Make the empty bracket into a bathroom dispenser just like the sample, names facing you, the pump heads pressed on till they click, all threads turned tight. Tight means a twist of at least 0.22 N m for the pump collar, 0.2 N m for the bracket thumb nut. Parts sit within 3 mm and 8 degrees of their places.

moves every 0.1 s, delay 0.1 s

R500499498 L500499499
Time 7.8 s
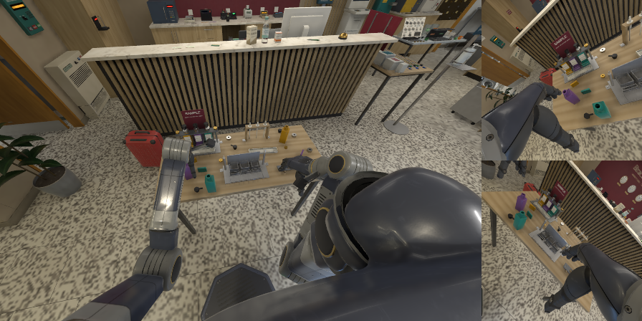C551 R549628328500600500458500591096t515488623i521606624m504606625r487607622l472604602e544636264 L451636353500600500542500409096t515512623i521394624m504394625r487393622l472396602e452623262 E475551

B502498499
B509494496
R500500500 L500500499 B517488491
B525481487
B533476483
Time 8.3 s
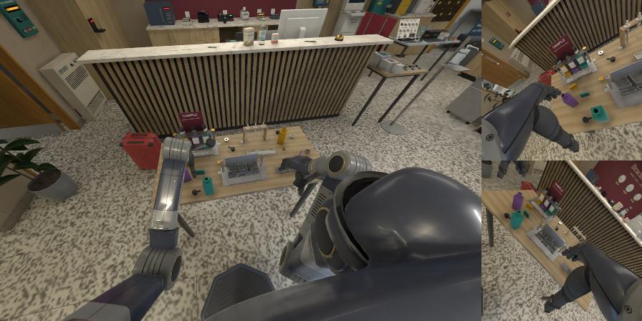C551 R549627329500600500458500591096t515488623i521606624m504606625r487607622l472604602e544636266 L451636354500600500542500409096t515512623i521394624m504394625r487393622l472396602e452623264 E475551

B539471480
B544467477
B548464475
B551462473
B553460473
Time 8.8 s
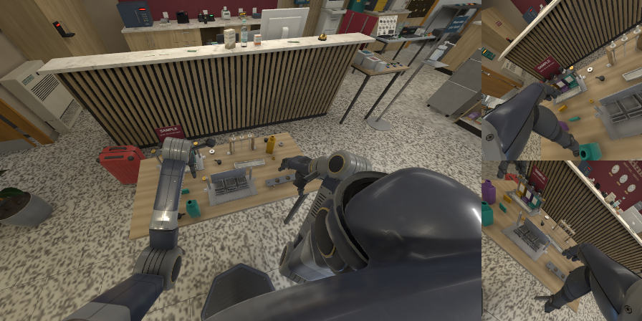C551 R549628329500600500458500591096t515488623i521606624m504606625r487607622l472604602e544636265 L451636354500600500542500409096t515512623i521394624m504394625r487393622l472396602e452623262 E475551

B553460473
B551461473
B549463474
B545466477
B540470480
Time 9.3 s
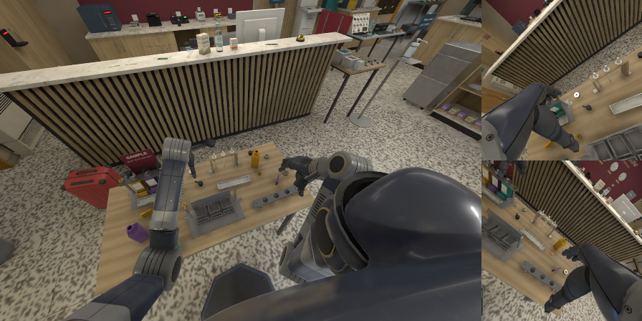C551 R549628328500600499458500591096t515488623i521606624m504606625r487607622l472604602e543636263 L451636353500600500542500409096t515512623i521394624m504394625r487393622l472396602e452623260 E475551

B534475482
B527481486
B519486490
B511492494
hold
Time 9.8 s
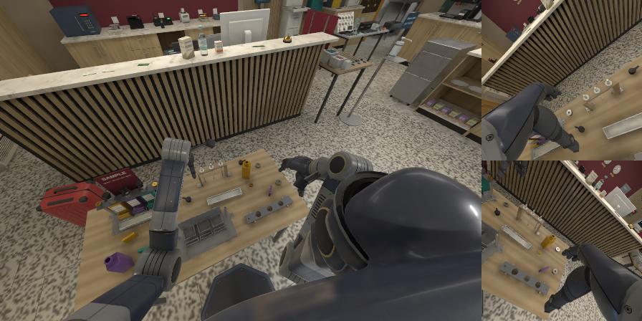C551 R549628327500600499458500591096t515488623i521606624m504606625r487607622l472604602e543636262 L451636352500600499542500409096t515512623i521394624m504394625r487393622l472396602e451623260 E475551

hold
hold
hold
hold
L500501501
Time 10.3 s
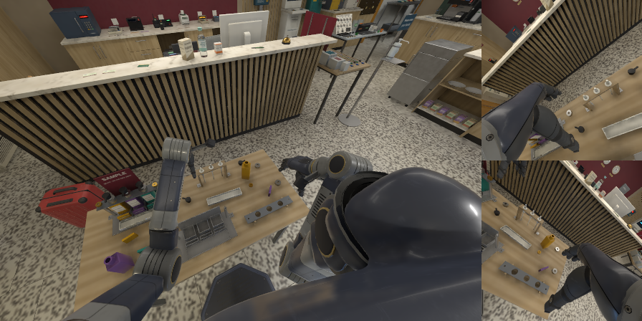C551 R549628328500600500458500591096t515488623i521606624m504606625r487607622l472604602e544636265 L451636354500600500542500409096t515512623i521394624m504394625r487393622l472396602e452623262 E475551

R500502499e500503500 L500503499
R500508497e500509500 L500507497e500509500
R499515497e500516501 L499514497e500516501
R499520498e500520499 L499521498e500520500
R500525499e499520493 L499526499e500521499
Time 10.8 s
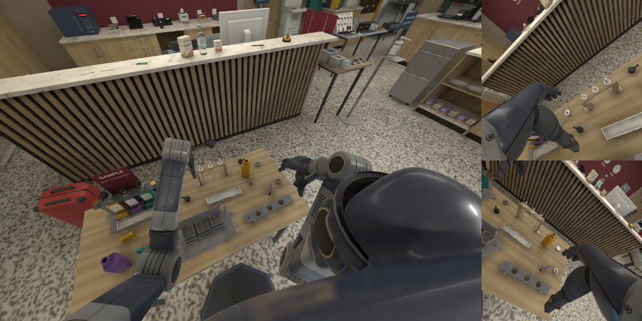C551 R549628328500600500458500591096t515488623i521606624m504606625r487607622l472604602e543636264 L451637353500600500542500409096t515512623i521394624m504394625r487393622l472396602e452624262 E475551

R500524499e499520495 L500523500e500520499
R500521499e500520498 L500520499e500520500
R500519498e500520500 L500519498e500520501
R500518498e500520501 L500519498e500520501
R499517498e501520503 L500517499e500519502
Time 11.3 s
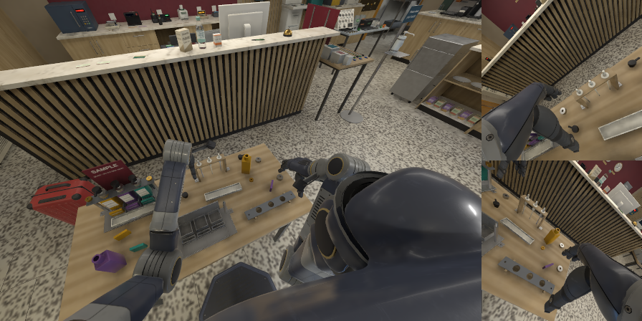C551 R549630328500600500458500591096t515488623i521606624m504606625r487607622l472604602e543636262 L451638353500600500542500409096t515512623i521394624m504394625r487393622l472396602e452624261 E475551

R500519499e500520501 L500519499e499519501
R500519499e500520501 L500519499e499519501
R499519499e500520501 L499519499e500520501
R500516499e501520505 L499516499e500519502
R500511498e501518509 L500511498e500516503
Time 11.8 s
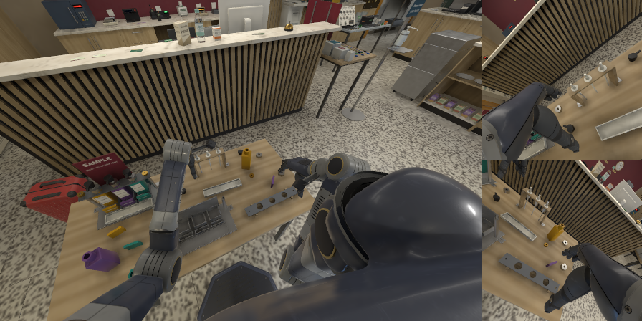C551 R549629328500600500458500591096t515488623i521606624m504606625r487607622l472604602e543636263 L451637353500600500542500409096t515512623i521394624m504394625r487393622l472396602e452624261 E475551

hold
R499500499
hold
hold
hold
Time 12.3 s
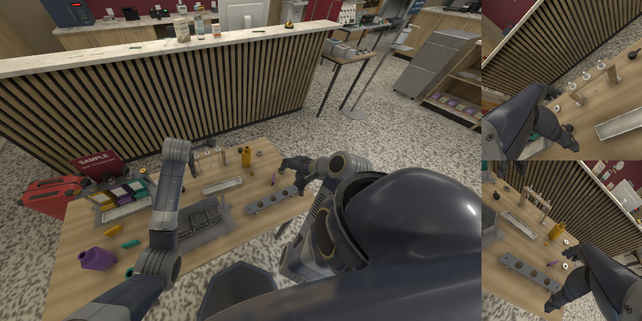C551 R549628328500600500458500591096t515488623i521606624m504606625r487607622l472604602e543636264 L451636353500600500542500409096t515512623i521394624m504394625r487393622l472396602e452623262 E475551

E503500
E522501
E551502
E578504
E588504
E575504
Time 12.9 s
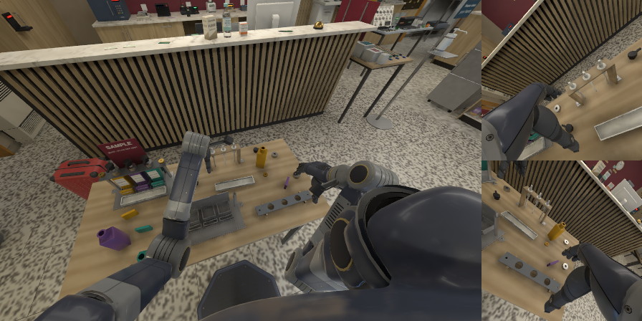C552 R570628315500600500479500598096t515488623i521606624m504606625r487607622l472604602e550636254 L480636362500600500520500402096t515512623i521394624m504394625r487393622l472396602e460623272 E488551

E547502
hold
hold
hold
hold
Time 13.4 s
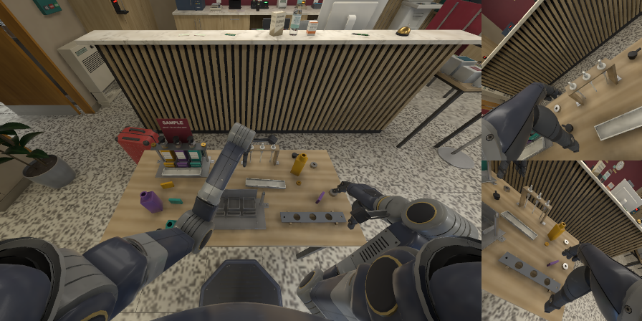C552 R586627299500600500500500600096t515488623i521606624m504606625r487607622l472604602e554636244 L508636364500600500499500400096t515512623i521394624m504394625r487393622l472396602e470623281 E500552

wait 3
Lr500504501
Li501500500m501500500r500524499l501512505
Li502500500m502500500r501558481l505543504
Lr502560455l507563481
Li502500500r502539451l505551456
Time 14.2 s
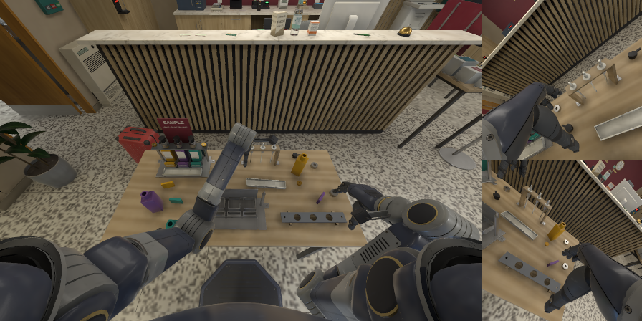C552 R586627299500600500501500600096t515488623i521606624m504606625r487607622l472604602e554636244 L508636364500600500499500400096t515512623i523395624m506394625r488449604l476438606e470623281 E500552

Lr502512467l503523457
hold
Ll500499492
Lr500499495l500499496
Rr500497501
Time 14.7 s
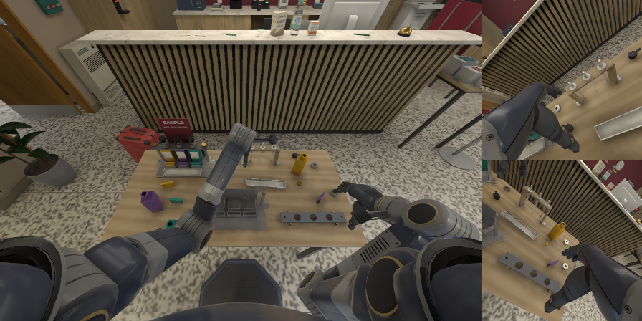C552 R586627299500600500501500600096t515488623i521606624m504606625r487607622l472604602e554636244 L508636364500600500499500400096t515512623i524395624m506394625r490461570l478461561e470623281 E500552

Ri501500500m501500500r500476499l501488505
Ri502500500m502500500r501442481l505457504
Rr502440455l507437481
Ri502500500r502461450l505449456
Rl503477457
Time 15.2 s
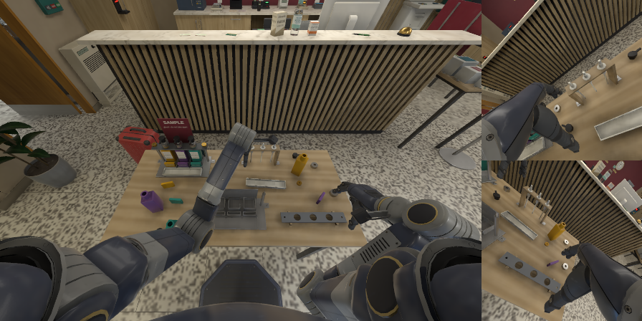C552 R586627299500600500501500600096t515488623i523605624m506606625r489541582l478541586e554636244 L508636364500600500499500400096t515512623i524395624m506394625r490460566l478461560e470623281 E500552

Rr501499488
Rl500501492
Rr501500498l500501497 L499499499
Rr500500498l500501497 L498497501
Rr500500496 L497492503501500498500
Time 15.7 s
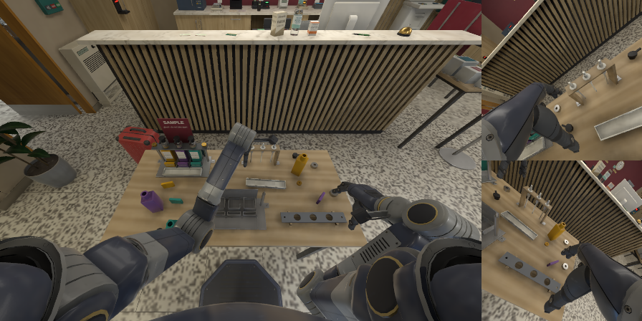C552 R586627299500600500501500600096t515488623i524605624m506606625r490540569l478539561e554636244 L508635364500600500499500400096t515512623i524395624m506394625r490460566l478461560e470623281 E500552

L496487506503499497500e495498506
L494480509505499496500e491497510
L491474511505500495500e490495512
L489469512506500494500e487493514
L486465513508499494500e483493515
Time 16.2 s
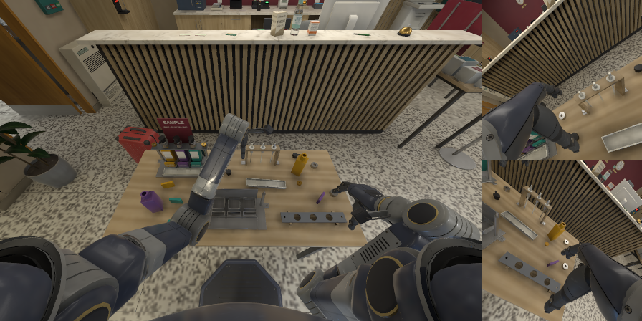C552 R586627299500600500501500600096t515488623i524605624m506606625r490540566l478539560e554636244 L505624370508599508500508400096t515512623i524395624m506394625r490460566l478461560e465621286 E500552

L483461513509500494500e480492516
L481458511509501494500e476490517
L479456509510501494500e472489517
L477456506510501495500e468488516
L475458502510502497500e464486514
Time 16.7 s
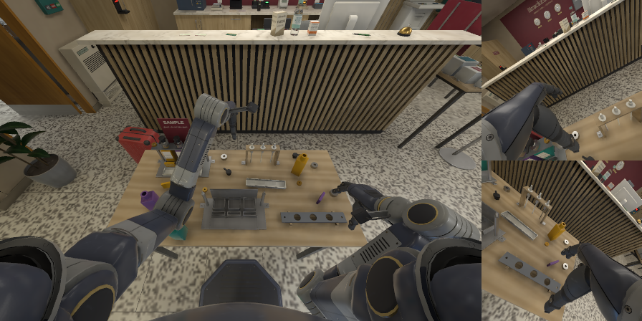C552 R586627299500600500500500600096t515488623i524605624m506606625r490540566l478539560e554636244 L495600377519595526501526403096t515512623i524395624m506394625r490460566l478461560e451615295 E500552

L474460497509503498500e460485511
L473465493508503500500e457484507
L473471489507504501500e454483503
L474478485505505503500e452483499
L475486481503504504500e452482494
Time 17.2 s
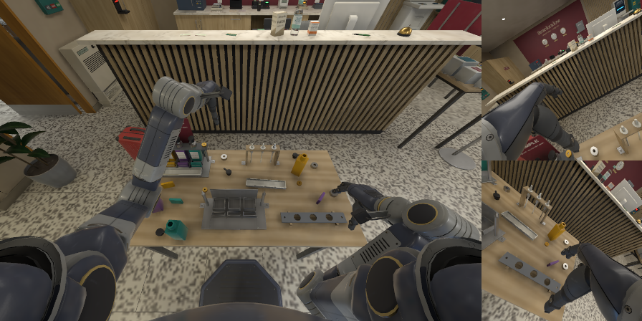C552 R586627299500600500500500600096t515488623i524605624m506606625r490540566l478539560e554636244 L481583373520590538494540409096t515512623i524395624m506394625r490460566l478461560e427606299 E500552

L476494478501504505500e452481488
L476502475499504506500e454480484
L476509473496504507500e455481480
L476515471494503507500e459479477
L477520470492502506500e462480473
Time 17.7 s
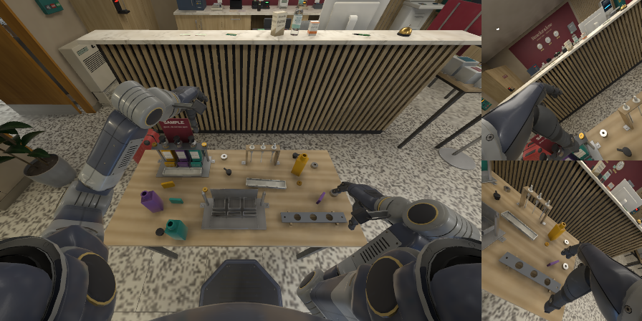C552 R586627299500600500501500600096t515488623i524605624m506606625r490540566l478539560e554636244 L467586360511593534484536408096t515512623i524395624m506394625r490460566l478461560e402596289 E500552

L477523469490501506500e466481472
L478524468490501505500e471482471
L480524468489500504500e475484471
L482523468489500503500e480484472
L484521470489500503500e482485474
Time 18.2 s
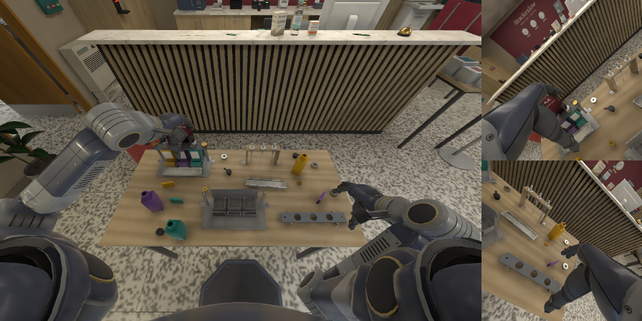C552 R586627299500600500501500600096t515488623i524605624m506606625r490540566l478539560e554636244 L455600342503599516480516403096t515512623i524395624m506394625r490460566l478461560e386587272 E500552

L486519473490499502500e487488478
L489515476492498502500e490490482
L492512480493499501500e493492485
L494508485495500501500e496495489
L496505491497499501500e497496494
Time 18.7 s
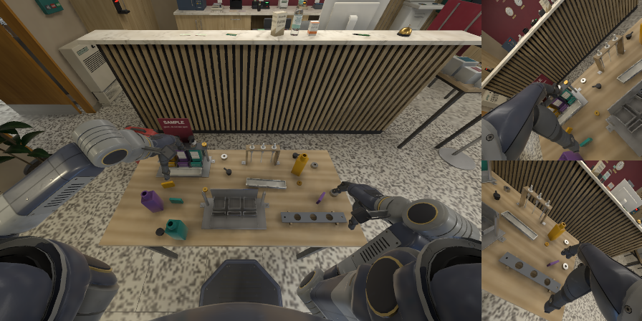C552 R586627299500600500501500600096t515488623i524605624m506606625r490540566l478539560e554636244 L448608330500600502482502402096t515512623i524395624m506394625r490460566l478461560e381582262 E500552

hold
L501500498499500500500
L501499499
hold
hold
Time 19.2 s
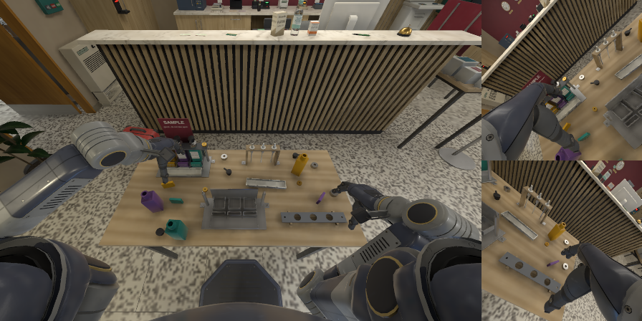C552 R586627299500600500501500600096t515488623i524605624m506606625r490540566l478539560e554636244 L448608329500600500482500402096t515512623i524395624m506394625r490460566l478461560e380581262 E500552

hold
hold
L501499498
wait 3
R500499500
R500496503502500500500
R499492509504499500500
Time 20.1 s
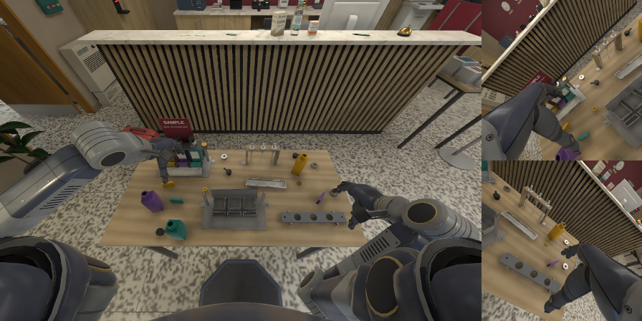C552 R586627300500600501500499600096t515488623i524605624m506606625r490540566l478539560e555636244 L448608329500600500482500402096t515512623i524395624m506394625r490460566l478461560e380581262 E500552

R498487516506499501500
R496482522508499501500e512499512
R494477526510498501500e515498513
R492472528511497501500e518497517
R489467530512497501500e521496519
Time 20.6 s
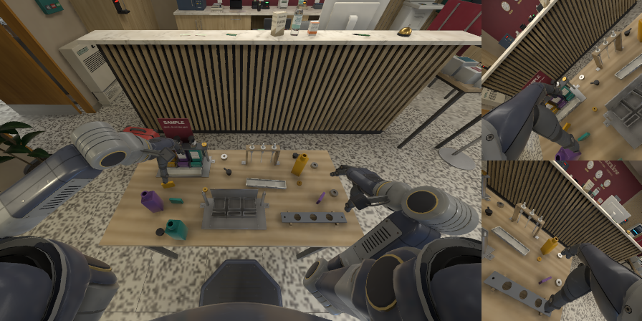C552 R583616314498599516497484599096t515488623i524605624m506606625r490540566l478539560e562635252 L448608329500600500482500402096t515512623i524395624m506394625r490460566l478461560e380581262 E500552

R487463531513496501500e525494520
R484461529513495501500e528492521
R480461526512494501500e532489520
R477462523510493500500e535485518
R474466519508492500500e537482516
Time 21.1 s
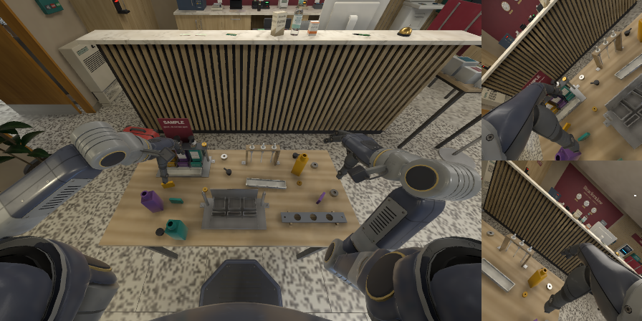C552 R573595331495593537487463592096t515488623i524605624m506606625r490540566l478539560e579629264 L448608329500600500482500402096t515512623i524395624m506394625r490460566l478461560e380581262 E500552

R472472515506492500500e538479513
R472479511503492499500e539476511
R473487507500493499500e539473507
R476496503497494499500e538471503
R480504500494495498500e537469500
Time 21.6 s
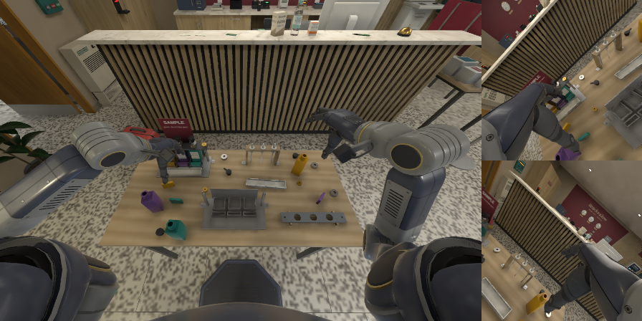C552 R558585337492592538474461588096t515488623i524605624m506606625r490540566l478539560e601614269 L448608329500600500482500402096t515512623i524395624m506394625r490460566l478461560e380581262 E500552

R484512498492497498500e535467497
R489518496491500498500e532466494
R494521494489501498500e528467493
R499523492488502498500e524468492
R503524491489504498500e521470490
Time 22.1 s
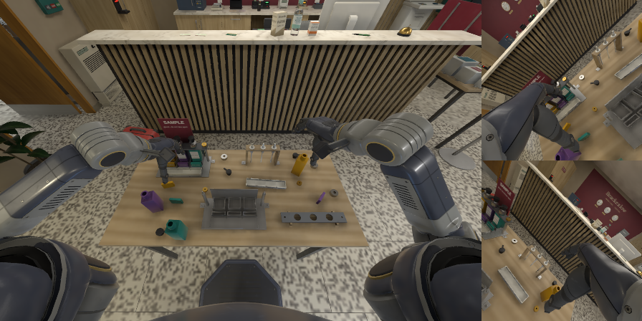C552 R553596334496598519472480594096t515488623i524605624m506606625r490540566l478539560e618596266 L448608329500600500482500402096t515512623i524395624m506394625r490460566l478461560e380581262 E500552

R507523490490505498500e517472490
R508521490490505499500e514475491
R508518491491505499500e511478493
R508514493494505499500e507484494
R506509495496503499500e505489496
